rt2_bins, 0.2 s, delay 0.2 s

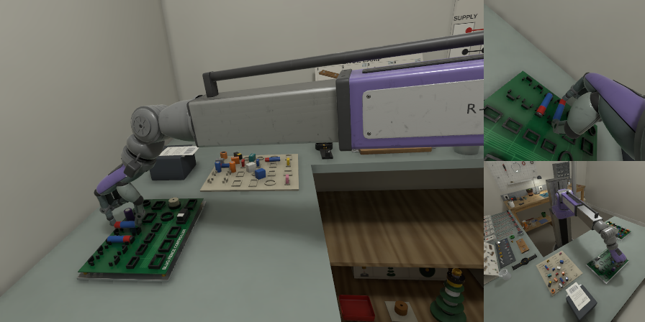R 839 44 51, 0 0 -100, 97 23 0, 23, tips 14 16 122, 15 74 123, 7 33 70, -8 29 64, -17 32 56. Base. Camera 380 432 376, 37 -85 -38, -93 -36 -10

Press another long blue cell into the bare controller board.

0 127 127 129 128 128 128 235 128 128 128 128 128 128 128 128 128 128 128 128 128 128 128 128 128 128
